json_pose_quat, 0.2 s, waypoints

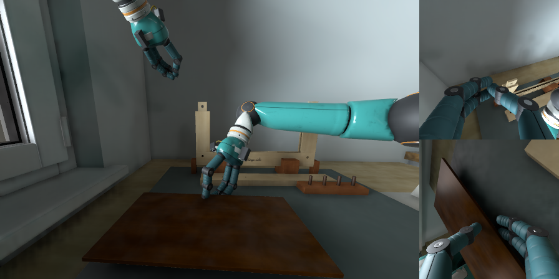R 452 -202 47, -13 58 -80, 19 -78 -60, 24, tips 0 -21 145, 12 20 147, -12 21 147. L 648 -175 362, 51 -61 -60, -79 -62 -4, 0, tips 0 6 145, 12 -3 146, -12 -3 146. Base. Head -29 10. Camera 189 -46 235, 86 -48 -18, -49 -87 0
{"right": {"position": [0.452, -0.202, 0.047], "rotation": [0.314, -0.943, -0.110, 0.032], "gripper": 0.024, "thumb": [0.000, -0.021, 0.145], "index": [0.012, 0.020, 0.147], "middle": [-0.012, 0.021, 0.147]}, "left": {"position": [0.648, -0.175, 0.362], "rotation": [0.179, 0.800, -0.400, 0.409], "gripper": 0.000, "thumb": [0.000, 0.006, 0.145], "index": [0.012, -0.003, 0.146], "middle": [-0.012, -0.003, 0.146]}, "base": [0.000, 0.000, 0.000], "head": [-0.513, 0.180]}

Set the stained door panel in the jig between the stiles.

{"right": {"position": [0.445, -0.197, 0.047], "rotation": [0.368, -0.923, -0.108, 0.038]}, "left": {"position": [0.648, -0.174, 0.362], "gripper": 0.001, "thumb": [0.000, 0.006, 0.144], "index": [0.012, -0.002, 0.146], "middle": [-0.012, -0.002, 0.145]}, "head": [-0.505, 0.180]}
